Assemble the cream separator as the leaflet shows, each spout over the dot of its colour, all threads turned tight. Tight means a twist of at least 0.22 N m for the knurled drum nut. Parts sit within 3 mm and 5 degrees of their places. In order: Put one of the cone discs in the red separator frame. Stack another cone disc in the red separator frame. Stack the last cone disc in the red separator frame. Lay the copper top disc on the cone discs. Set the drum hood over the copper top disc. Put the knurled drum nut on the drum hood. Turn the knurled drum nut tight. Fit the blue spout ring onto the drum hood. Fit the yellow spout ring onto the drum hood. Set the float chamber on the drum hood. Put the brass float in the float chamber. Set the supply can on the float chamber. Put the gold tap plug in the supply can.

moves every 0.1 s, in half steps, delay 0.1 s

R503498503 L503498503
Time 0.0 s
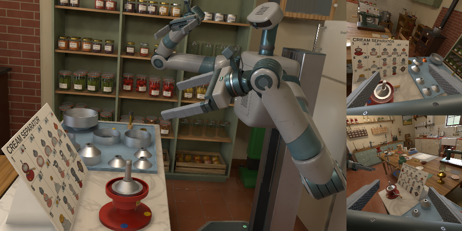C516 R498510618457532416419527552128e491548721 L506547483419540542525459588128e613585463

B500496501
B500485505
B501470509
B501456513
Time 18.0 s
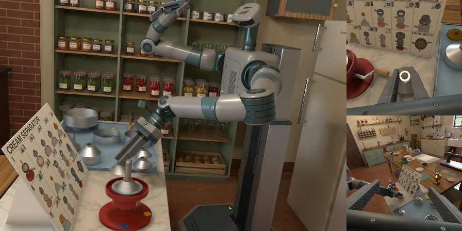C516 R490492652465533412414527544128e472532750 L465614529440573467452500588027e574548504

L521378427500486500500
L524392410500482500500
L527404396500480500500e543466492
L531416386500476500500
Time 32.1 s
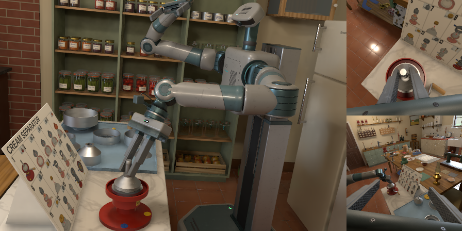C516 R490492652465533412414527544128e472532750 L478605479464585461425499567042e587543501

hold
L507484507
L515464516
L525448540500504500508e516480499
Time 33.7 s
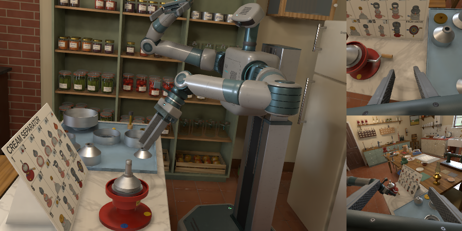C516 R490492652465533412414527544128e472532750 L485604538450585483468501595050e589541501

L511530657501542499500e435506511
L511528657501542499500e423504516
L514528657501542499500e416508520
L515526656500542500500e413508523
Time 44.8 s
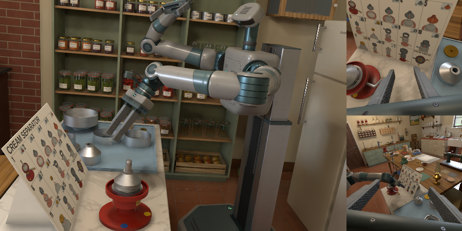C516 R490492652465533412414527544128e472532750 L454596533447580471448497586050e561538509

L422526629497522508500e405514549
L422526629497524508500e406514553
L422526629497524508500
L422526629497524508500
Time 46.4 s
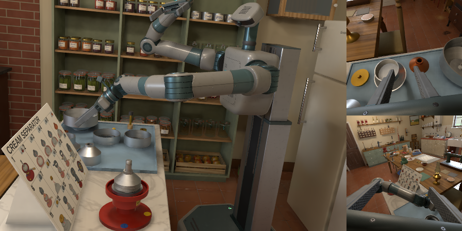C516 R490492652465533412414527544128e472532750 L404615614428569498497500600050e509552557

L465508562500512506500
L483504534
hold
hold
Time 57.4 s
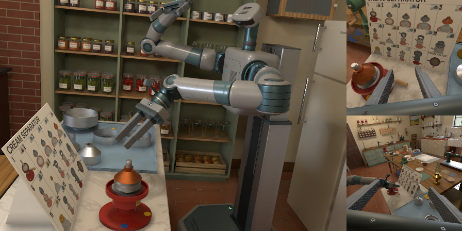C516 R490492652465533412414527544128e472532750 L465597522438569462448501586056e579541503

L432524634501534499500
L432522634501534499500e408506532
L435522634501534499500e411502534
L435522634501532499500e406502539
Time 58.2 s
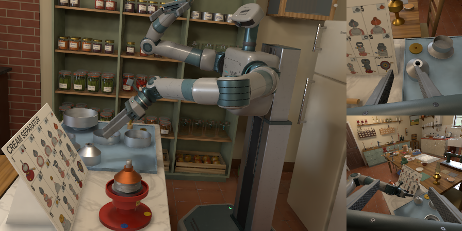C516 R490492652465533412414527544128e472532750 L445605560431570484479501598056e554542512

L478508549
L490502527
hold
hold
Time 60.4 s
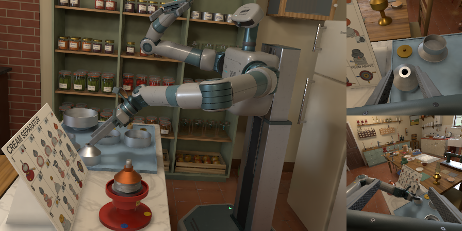C516 R490492652465533412414527544128e472532750 L431617566430571490485500599056e541549520

L486512497
hold
L499500501
hold
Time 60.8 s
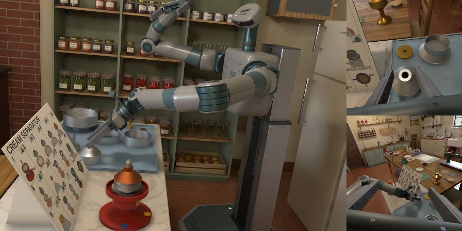C516 R490492652465533412414527544128e472532750 L428619566430571489485500599056e540550521

hold
L501498501500500500460
L501498501500500500460
L501498501500500500460
L501498501500500500467
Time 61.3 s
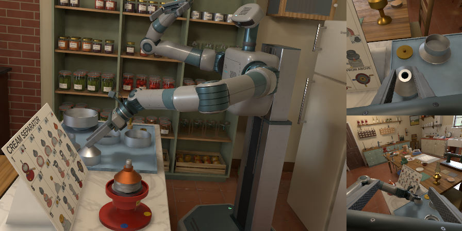C516 R490492652465533412414527544128e472532750 L428619566430571490485500599033e540550521

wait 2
L501486501
L501462501
L506426494
Re499506501 L513392485500498500500e517442489
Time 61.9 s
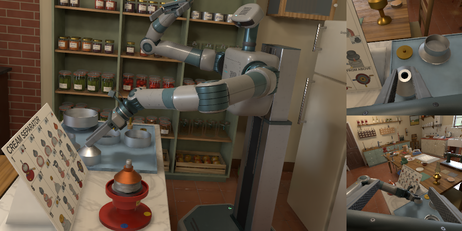C516 R490492652465533412414527544128e472532750 L428617566430571490485500599033e540548521

L524376462500492500500e533432479
L537378438500486500500e546434472
L552396410500478500500e558452465
L563416390500474500500e574462458
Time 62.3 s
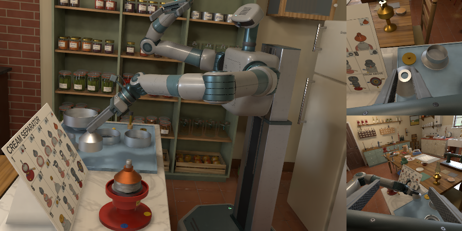C516 R490492652465532412414527544128e472532750 L432599560431571487481500598033e547538517

L571434378500472500500e580472458
L575446373500470500500e585480458
L576450369500470500500e584488463
L576452369500468500500e584490465
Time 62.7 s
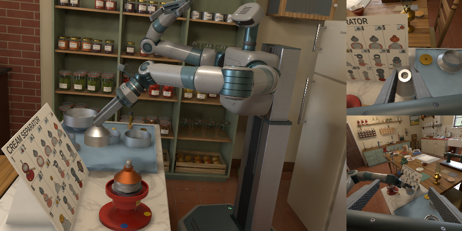C516 R490492652465532412414527544128e472532750 L443588540434571476466500594033e561534510

L576454369500468500500e580496470
L576452369499468501500e578492474
L576452369499468501500
L578452371499470501500
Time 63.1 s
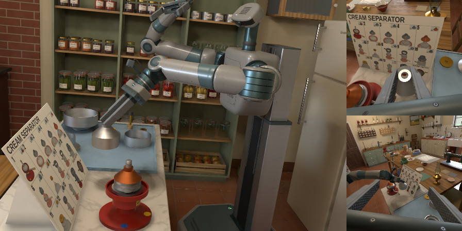C516 R490492652465533412414527544128e472532750 L453582522438571467453499588033e571533506

L578452371499470499500
L578452371499470499500
L578454374499468499500
L575458376500470500500e555500491
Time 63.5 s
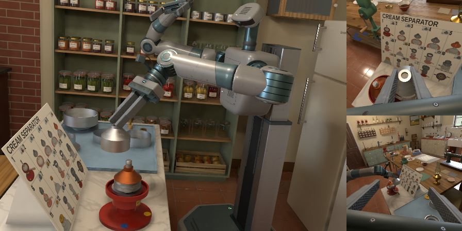C516 R490492652465533412414527544128e472532750 L465575501444571457439500579033e583533503

L566474393500474500500e544502493
L553500417500480500500e534506495
L536528448499486501500
L520548472
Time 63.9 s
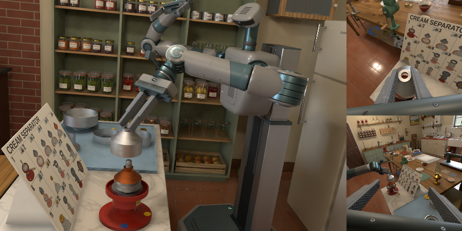C516 R490492652465533412414527544128e472532750 L476571481452571449427500569033e593534501

L509558489
L504564499
L503562503
L503560503
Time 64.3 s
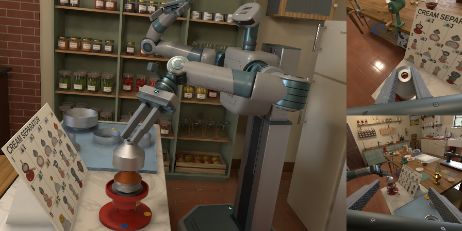C516 R490492652465533412414527544128e472532750 L478579479452571447426500567033e594537501

L503546503
L503528503
hold
hold
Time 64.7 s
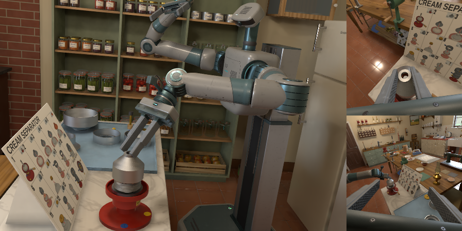C516 R490492652465533412414527544128e472532750 L478589479452571447426500567033e594540501

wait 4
L501494504
hold
hold
hold
L500502503
L500508503501500499500
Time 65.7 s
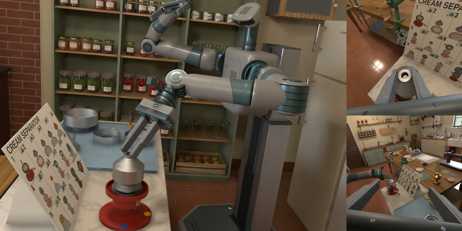C516 R490492652465533412414527544128e472532750 L478589479452571448426500567033e594540501

L500518503
L501522501
L501524501
L501524501
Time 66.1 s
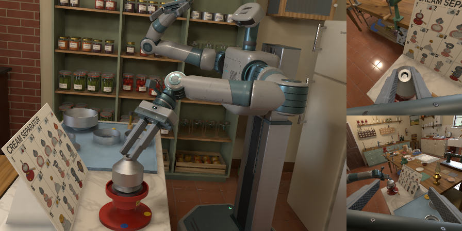C516 R490492652465533412414527544128e472532750 L478591479453571448426500567033e594540501

L501522501
L501518504
hold
L503504503
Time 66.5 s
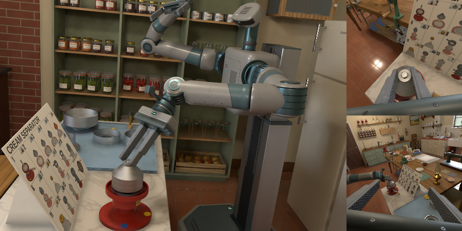C516 R490492652465533412414527544128e472532750 L478596479453571448426500567033e593542501

hold
hold
L501498501500500500515
hold
hold
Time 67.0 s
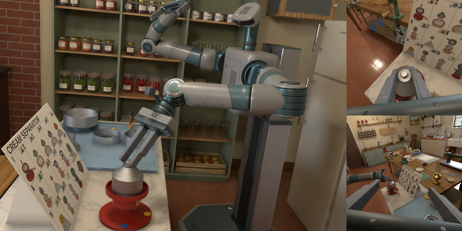C516 R490492652465533412414527544128e472532750 L478596479453571448426500567048e593542501

hold
L507488510e496490501
L518472521
L528456546500498500506
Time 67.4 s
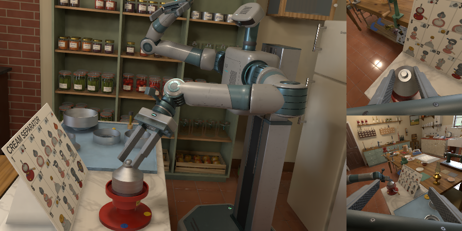C516 R490492652465533412414527544128e472532750 L478595480453571448426500567048e594541501

L536450577503498497500
L530460605506496494500
L517482629510494493500
L503506643513494490500e429478511
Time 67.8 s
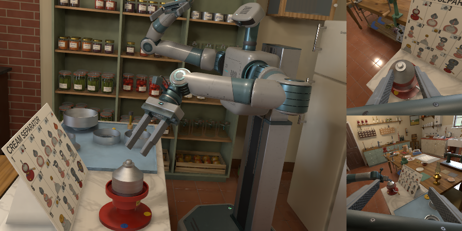C516 R490492652465533412414527544128e472532750 L483589494455573449424499565054e594539501

L497520648516492490500
L494524651516492490500
L494524651516492490500
L494524651516494490500e392486530
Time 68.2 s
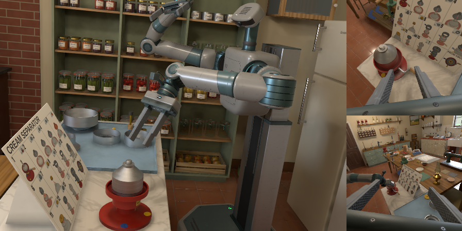C516 R490492652465533412414527544128e472532750 L482593517461579453422498562054e580536503

L494526651516494490500e389484536
L494526651517492489500
L494526651516492487500
L494524651516492490500
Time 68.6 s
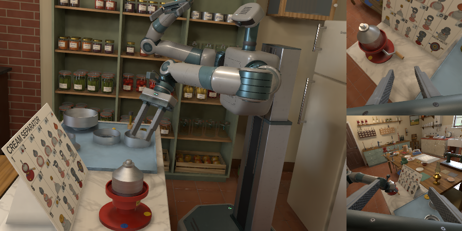C516 R490492652465533412414527544128e472532750 L480597540467585459419497559054e563534509

L494524651516494490500e386496558
L496524650516494490500e389496564
L494524648516492490500e390500568
L494524648516492490500e392504575
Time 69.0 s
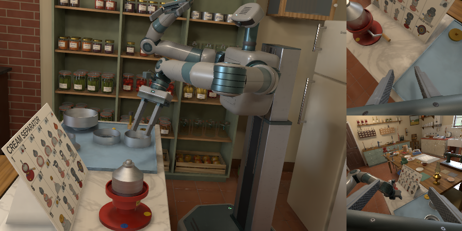C516 R490492652465533412414527544128e472532750 L479601564473590465417496555054e545533518

L493524650516492490500e395508581
L494524651516494490500
L494524651516494490500
L496524650516494490500
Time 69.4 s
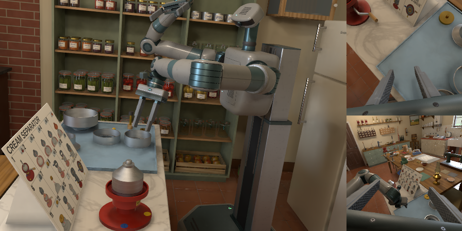C516 R490492652465533412414527544128e472532750 L478605588479594471414497551054e529534531

L494524648516492490500
L494524648517492492500e421520597
L493524650517492492500
L494524651517492492500
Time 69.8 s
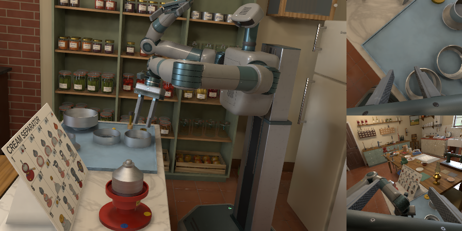C516 R490492652465533412414527544128e472532750 L476609611486597478412497547054e516538547

L494522651517494492500
L496522650517494492500
L494524648516494490500
L494522648517492492500
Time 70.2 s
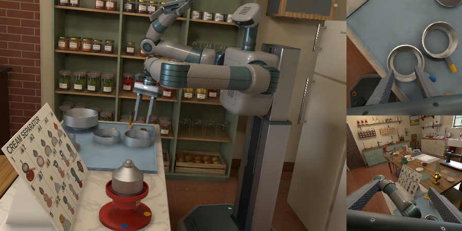C516 R490492652465532412414527544128e472532750 L475613635491599486410498543054e506542563

L494522648517492492500
L494522648517492492500
L494522643516494493500
L494520629513494493500
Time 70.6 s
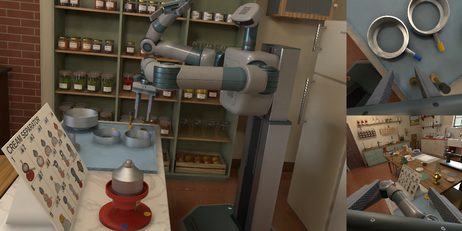C516 R490492652465532412414527544128e472532750 L474617659497600494408500539054e500548581

L496514605511496494500
L499510571509496497500
L501504538
hold
